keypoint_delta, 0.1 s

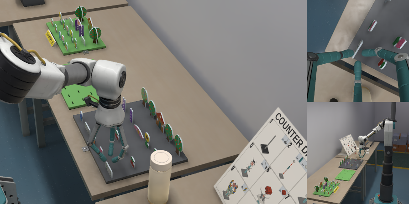R -74 1059 1118, 0 100 0, 91 0 41, 19, tips 0 -16 199, 14 8 199, -13 8 199. Base. Camera 1124, 3 60 80, 100 -5 0

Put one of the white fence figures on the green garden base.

R500528500496501498504501501t500500500i500500500m500501500
